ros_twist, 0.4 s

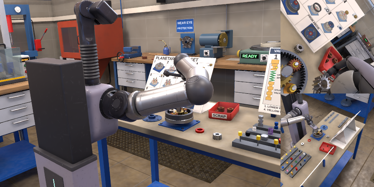R 437 -211 928, 0 0 -100, 100 2 0, 16, tips 13 19 105, 12 57 105, 6 38 53, -8 36 47. Base. Camera -599 -863 1268, 71 66 -24, 67 -74 -6

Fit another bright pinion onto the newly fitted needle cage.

twist: {linear: {x: -0.028, y: 0.035, z: -0.064}, angular: {x: -0.01, y: -0.02, z: -0.03}}
gripper: {position: 0.001}
thumb: {thumb_x: 0.000, thumb_y: 0.000, thumb_z: 0.000}
index: {index_x: 0.000, index_y: 0.000, index_z: 0.000}
middle: {middle_x: 0.000, middle_y: 0.000, middle_z: 0.000}
ring: {ring_x: 0.000, ring_y: 0.000, ring_z: 0.000}
cmd_vel: {linear: {x: 0.000, y: 0.000}, angular: {z: 0.000}}
